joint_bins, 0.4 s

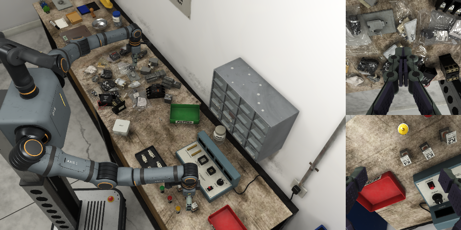R joints 49 0 47 0 -96 0, 641 -216 171, 0 0 -100, 0 100 0, 106. L joints 8 66 58 65 -91 -9, 365 655 177, -10 -6 -99, 34 -94 3, 0. Torso joints 890. Camera 568 -803 1524, 1 61 -79, 100 -3 -1

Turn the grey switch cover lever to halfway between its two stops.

128 128 127 128 128 128 255 105 133 110 149 168 124 0 128
